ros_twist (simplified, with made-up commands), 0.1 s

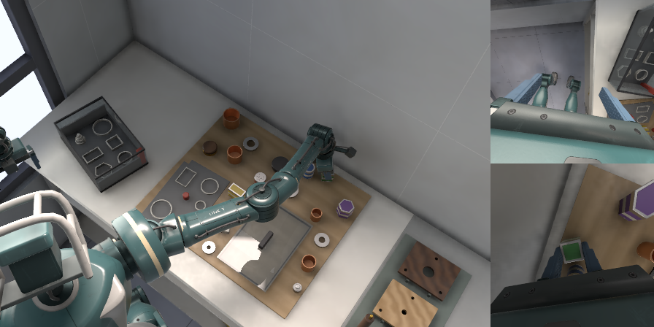R 39 -857 851, -16 -21 -97, -78 62 -1, 36. L 463 -42 1028, 0 0 -100, 0 -100 0, 110. Base. Camera -497 -93 2386, 40 -31 -86, -58 -81 3

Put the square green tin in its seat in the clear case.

right_twist: {linear: {x: 0.008, y: 0.006, z: 0.090}, angular: {x: 0.00, y: 0.00, z: 0.00}}
right_gripper: {position: 0.033}
left_twist: {linear: {x: 0.000, y: 0.000, z: 0.000}, angular: {x: 0.00, y: 0.00, z: 0.00}}
left_gripper: {position: 0.110}
cmd_vel: {linear: {x: 0.000, y: 0.000}, angular: {z: 0.00}}
